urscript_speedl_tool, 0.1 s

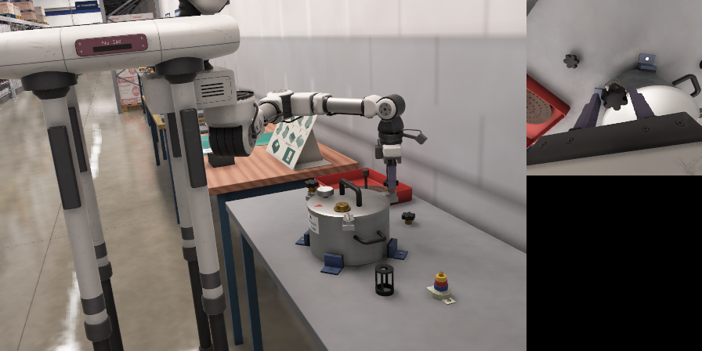R 335 478 1401, -1 100 0, -15 0 -99, 51. Base. Camera 660, -3 29 96, 100 9 0

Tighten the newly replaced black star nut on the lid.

speedl(in_tool([-0.003, 0.000, 0.001, -0.01, 0.00, -0.16]), a=5)
rq_move(138)
set_base([0.000, 0.000, 0.00])
